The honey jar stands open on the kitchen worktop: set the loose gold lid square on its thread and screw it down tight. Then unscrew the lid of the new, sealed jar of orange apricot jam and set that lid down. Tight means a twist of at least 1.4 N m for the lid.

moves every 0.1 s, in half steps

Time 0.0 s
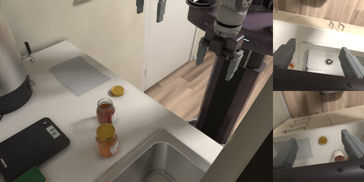C543 R519600466499600500572500430094e562496495 L568610395501600500571500430094e611504419

R502498501 L502498501
R502504501 L502504501
R503518502e500518500 L503518502e500518500
R503534502e502536501 L503534502e502536501
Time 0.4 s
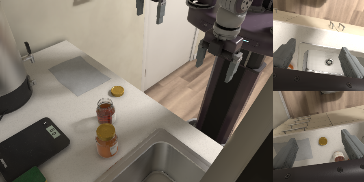C543 R519603466499600500572500430094e561497494 L568613395501600500571500430094e610506419

R502546501e500546500 L502546501e500546500
R502548501e497546498 L502548501e497546498
R502546501e497544498 L502546501e498544499
R502534501e503540502 L502536501e503540502
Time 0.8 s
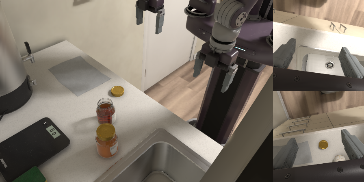C543 R519613466499600500572500430094e561507494 L568624395501600500571500430094e610516419

R503518502e509530505 L502518501e507528504
hold
L503498502
hold
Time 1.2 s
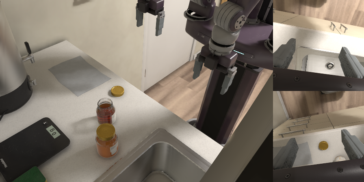C543 R519614467499600500572500430094e562510495 L568625395501600500571500430094e611519420

hold
R495508492500490500485 L488504497496512507496
R488514486500478500500 L470510496491526515500
R480522479500466500500 L455514494485542521500
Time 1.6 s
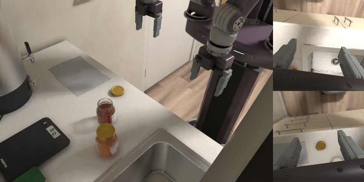C543 R517616464499600500579500438079e559511493 L564627394493600496562501422090e610519420

R473526474500456500500 L444518492479556523500
R473528472500448500500 L442518491477564523500
R473528472498444499500 L444516492473566521500
R474528473498440499500 L446516493469568521500
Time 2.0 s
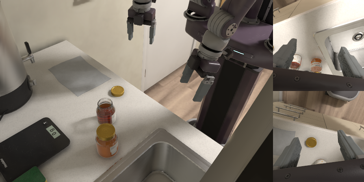C543 R510623458501600500596499473079e551515487 L551631392474596487521492402090e607522420

R475526476499440502500 L448514494468568518500
R477524477499442502500 L452514494464566513500
R479522478499444502500 L455512494462564512500
R482518480497450501500 L461510495466556510500
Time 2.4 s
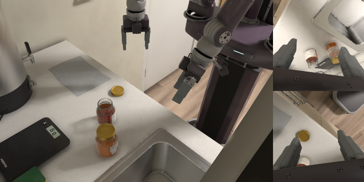C543 R505628453500600500599500515079e544520481 L541634391457588480476468408090e602526419

R484514483498458499500 L470508496470546507500
R488514486500460500500 L472506497470540507500
R484516483499454502500 L467508496464546506500
R480520479499446502500 L460510497456554506500
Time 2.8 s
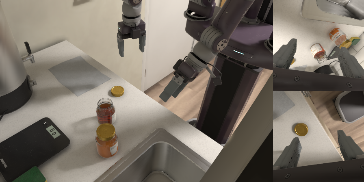C543 R501632449500600500589500546079e540523478 L534636390446581476450447431090e599530419

R479524478500442500500 L458510496452556506500
R479524478500442500500 L458510496449556504500
R480522479497442501500e485514486 L458510496447554503500e540584522
R480522479497442501500 L460510497446552505500
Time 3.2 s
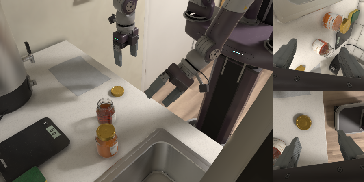C543 R496638444501600500561500579079e535529473 L524638388434570473434429475090e596538419

R482526480499442502500 L461510499439558505500
R480526479499442502500 L462508500441558504500
R479532478500442500500 L462512500446554505500
R477534477498442499500 L461512499446554507500
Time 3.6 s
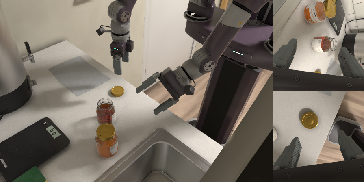C543 R491644440501600501522499598079e530535469 L515641389421556476439429535090e598551419

R477536479497440501500 L462510500447554510500
R481538481499442502500 L465510504449554511500
R484542483499446502500 L466510505450554514500
R486546484499450502500 L466510505450554517500
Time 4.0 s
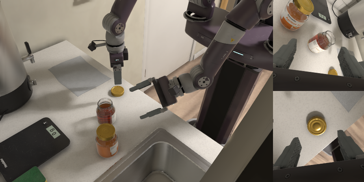C543 R487653436500600500480500598079e525544465 L507643389410542491467447578090e594560413

R490544489499466502500 L465512507450554521500
R497538493500486500500e489520491 L463516508450552524500e489580465
R503522499498496499500e491518492 L461520507450546528500
L460522508450538528500
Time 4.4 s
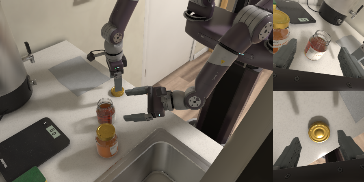C543 R486660434501600500469500595079e522550462 L497647391404526512506477597090e591576406

L463526508454526521500
R502496501 L466522505464514513500
L481516505478506505500
R502498501
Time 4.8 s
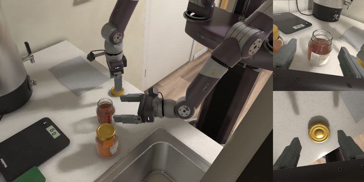C543 R486660434501600500469500595079e522550462 L491652392404521517517500599090e588588405

hold
hold
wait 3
R504496500
hold
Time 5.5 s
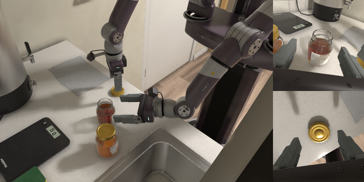C543 R486660434501600500470500595079e522550462 L491652392404521516517500599090e588588405

hold
hold
R505514503 L498510508
R507530504 L491524515
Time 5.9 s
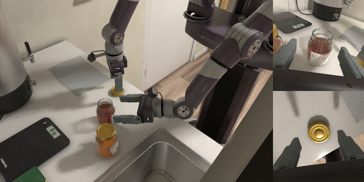C543 R486661434501600500470500595079e521550462 L491652392404521516517500599090e587589406

R507544504 L471538520
R506550501 L454542519
R506544501 L442540514
R503530502 L441530513
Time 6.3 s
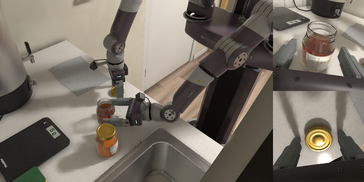C543 R487671435501600500470500595079e519557460 L480662396404521517517500599090e583601408

R503514502 L453518509
L468508506
R504498500 L486500503
hold
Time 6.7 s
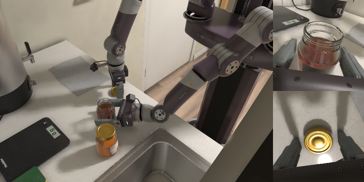C543 R487673435501600500469500595079e519558460 L474664397404521517517500599090e580609410

hold
hold
R503498499500500500460 L502498501500498500460
R503498499500500500460 L502498501500498500460
R502498501500500500460 L504498500499500502460
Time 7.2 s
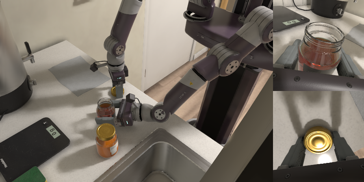C543 R487673435501600500469500595059e519559460 L473664397404521516516500599073e580609410

R503498502500500500490 L504498500499500502490
R505486499500500500490 L504498500500500500490
R510466492500500500490 L504498500500500500490
R515438483 L509492505
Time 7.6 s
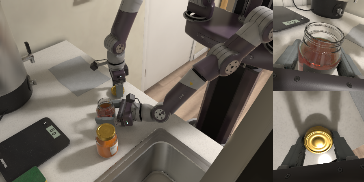C543 R488670434501600500470500595058e520556460 L473664397404521516516500599073e580609410

R519412476 L518484516
R524392472502502501500 L533478530
R528384470 L549474546
R538396460500504500500 L561480558
